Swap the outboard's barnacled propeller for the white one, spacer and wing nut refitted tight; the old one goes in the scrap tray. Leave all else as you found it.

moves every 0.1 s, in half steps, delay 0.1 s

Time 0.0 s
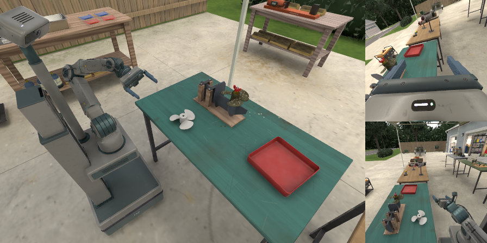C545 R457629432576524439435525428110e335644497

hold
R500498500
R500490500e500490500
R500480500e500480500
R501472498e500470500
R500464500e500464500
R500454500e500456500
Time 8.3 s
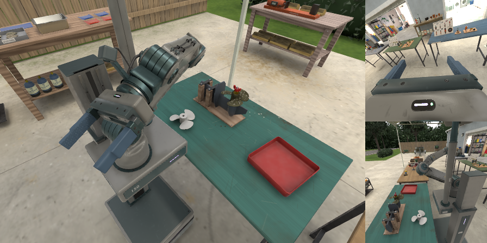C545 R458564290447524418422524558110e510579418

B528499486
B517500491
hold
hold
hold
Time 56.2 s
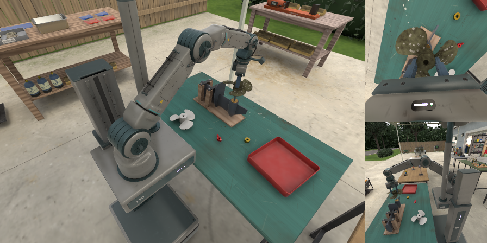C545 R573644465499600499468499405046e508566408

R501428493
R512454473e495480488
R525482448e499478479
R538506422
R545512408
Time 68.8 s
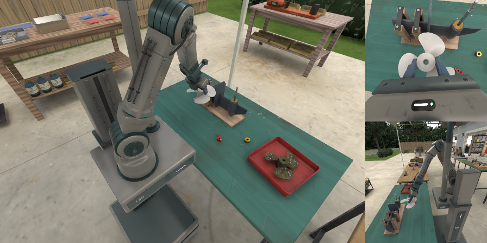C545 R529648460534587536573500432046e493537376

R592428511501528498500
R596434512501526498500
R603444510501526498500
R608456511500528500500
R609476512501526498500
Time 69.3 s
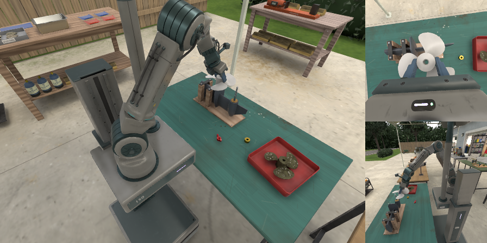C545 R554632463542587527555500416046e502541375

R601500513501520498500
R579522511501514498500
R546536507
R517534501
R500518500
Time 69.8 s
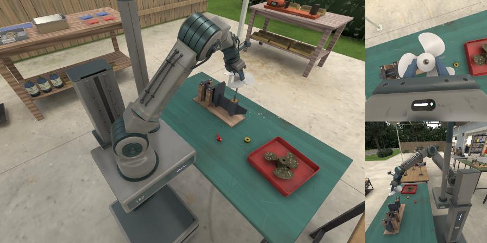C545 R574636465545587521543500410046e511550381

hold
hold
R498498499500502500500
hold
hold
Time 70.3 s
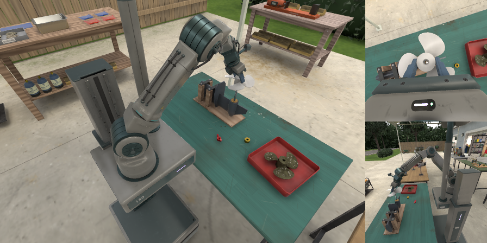C545 R574638465545587521542500409046e511551381

R498508499
R497522497
R497534497
R497538500
R498552499
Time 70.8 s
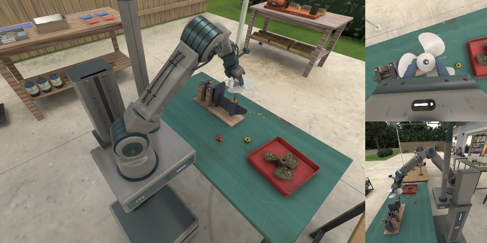C545 R574644465545587521542500409046e513552383

R498566499
R498574499
R498570499
R497554500
R497534500
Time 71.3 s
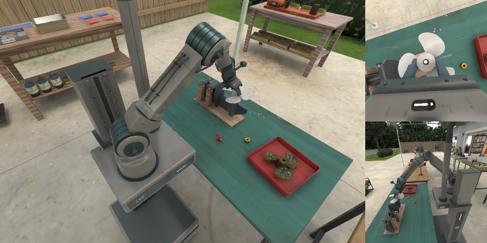C545 R574662465545587521542499409046e516559389

R498514499
hold
R498500499
R497500500500498500500
hold
hold
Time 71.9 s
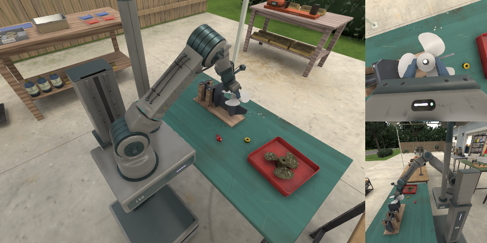C545 R574663465545587521543500410046e516559389

R497502500500500500524
hold
hold
hold
R501496498
R501486498
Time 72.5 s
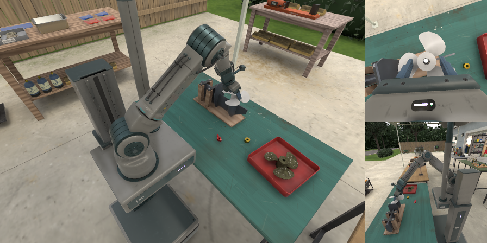C545 R573664465545587521543500410070e516559389

R501470498
R501444496500502500500
R502422491500504500500
R506406477500508500500
R512404460500514500500
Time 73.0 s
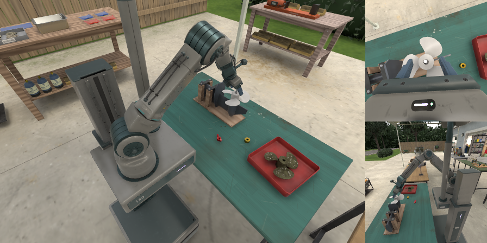C545 R574651464546587521541500409070e513553383

R520418438500516500500
R524444424498516499500
R528486412498516499500
R530526410501516498500
R527558416501518498500
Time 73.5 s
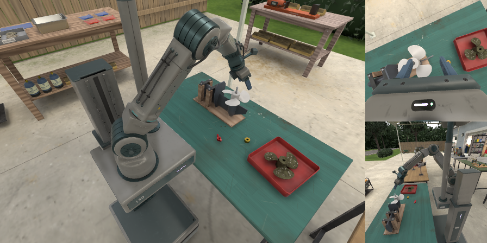C545 R579638446549586514528499404070e508545373

R524578424500518500500
R519590436500518500500
R519596443501516498500
R516598449500516497500
R513600453498518499500
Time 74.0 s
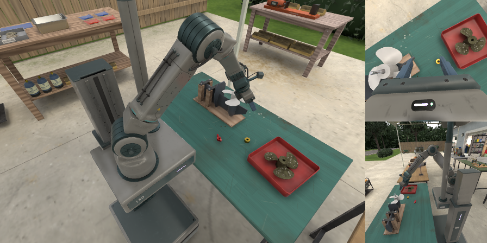C545 R585659428551586507513500401070e513550376

R512602458500518500500
R512604460501518498500
R511604462500516497500
R508598468498514499500
R506580477500510500500
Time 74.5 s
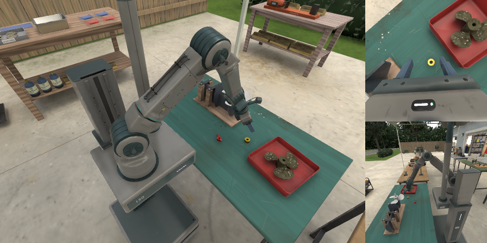C545 R588685418553585499499500400070e522564386

R504558485
R502530494
hold
hold
hold
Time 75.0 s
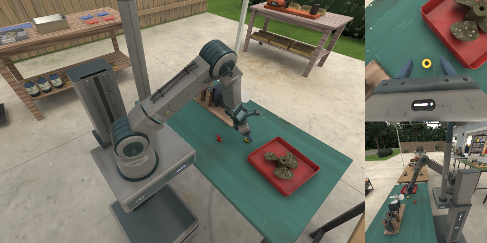C545 R589696416553585497495500400070e526569387

R497510500
R497524500500502500500
R497536500
R499540502
R498536499e512526510
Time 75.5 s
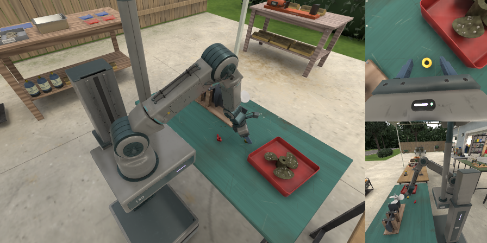C545 R588702416553585497495500400070e528574388

R498526499
R500512500
hold
hold
hold
R500500500500500500460
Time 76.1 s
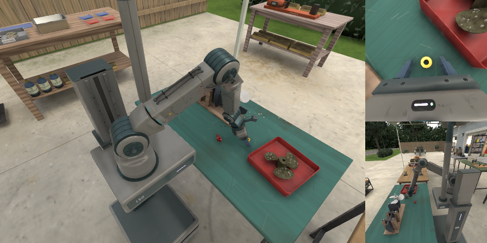C545 R588705416553585497495500400070e529577389

R500500500500500500460
R500500500500500500460
R498498499500500500489
R498496499
R500480500
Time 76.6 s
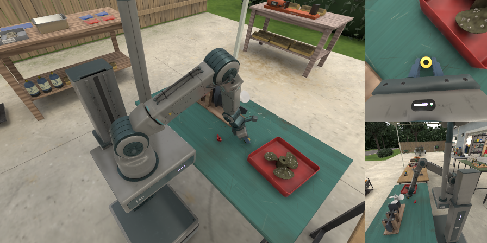C545 R588705416552585497494500400029e529576389

R499460502501500498496
R498432506501496498500
R495410509500492500500
R495394519500488500500
R491392526500484500500
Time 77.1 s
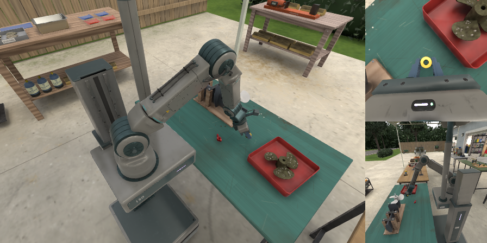C545 R588690417553585499498500400029e521563387

R489394535500480500500
R487396541500480500500
R486398548500480500500
R485400553500480500500
R482404560498480499500
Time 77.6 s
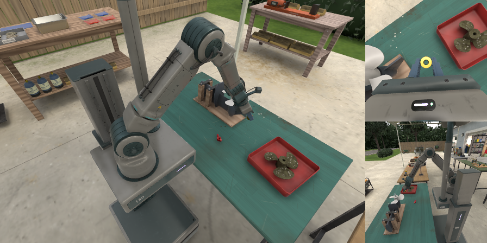C545 R585664427552585508515500401029e511549379

R479410566498480499500
R477416575500480500500
R476422579500480500500
R474436588500480500500
R471452595500482500500
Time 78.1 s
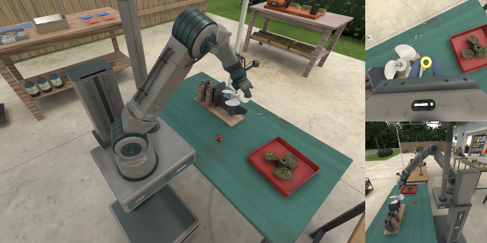C545 R580642446550585517532500405029e507545376

R471482592500484500500
R475510581500488500500
R484532551500492500500
R494538523
R499528504
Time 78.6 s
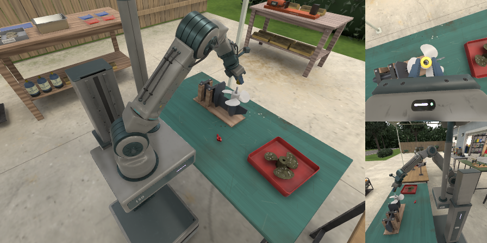C545 R574642465548585522542499409029e510550384

hold
hold
hold
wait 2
R498510499500500500490
R498520499
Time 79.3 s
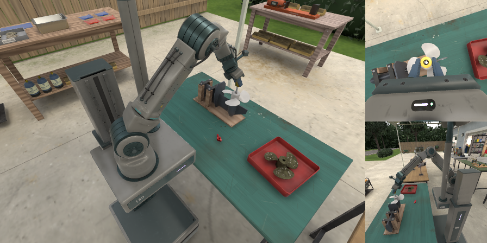C545 R574645465548585522542500409029e510551385

R500528500
R500530500
R500538500
R500542500
R500538500
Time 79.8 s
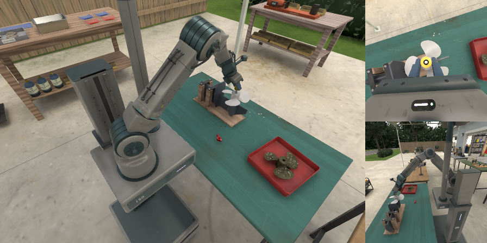C545 R574653465548585522542500409028e512554388

R498526499
R498512499
R498504499
hold
hold
R500504500500500500540
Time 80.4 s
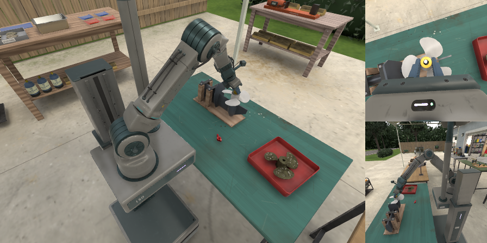C545 R574657465548585522542500409028e513555389

R500504500500500500540
R500502500500500500533
hold
R498490499
R498480499
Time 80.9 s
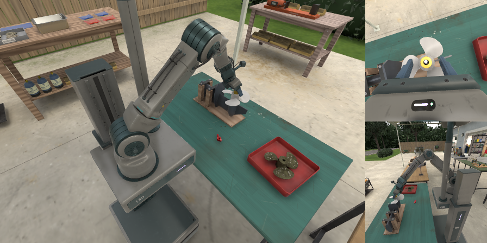C545 R574657465548585522542500409070e512555389

R496462492499500502500
R489444478499502504500
R476442454496504507500
R460458426493504515500
R451488408491504521500
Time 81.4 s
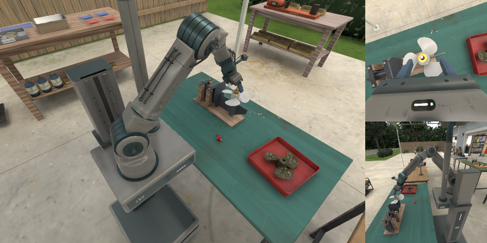C545 R569646457544588519541500409070e508547380

R449520401490506525500
R450550407490506525500
R453570415488506524500
R459584424488508524500
R462592433490508525500
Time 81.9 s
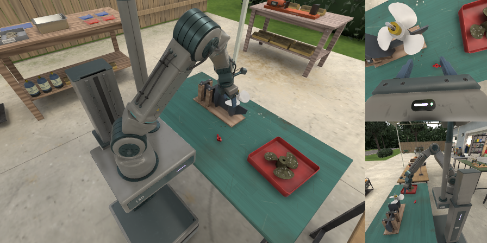C545 R557658434525596509536500407070e510545369

R466598441492506525500
R469602446491506524500
R473604454491506524500
R476606463492506522500
R482592472494504516500
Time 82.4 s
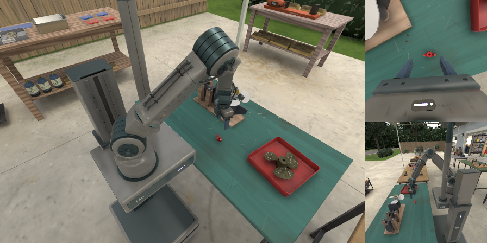C545 R549684422505600502530500405070e523558369

R488572483497502510500
R495544493
R500520497
R500504500
hold
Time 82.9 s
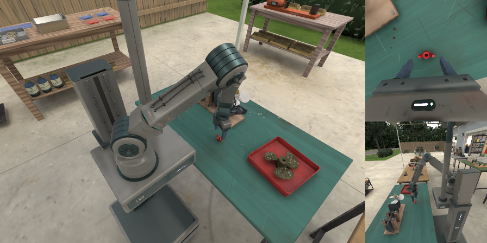C545 R548695419500600500530500404070e529565370

hold
R498512499500502500500
R497528497
R497542497e508524525
R500546500
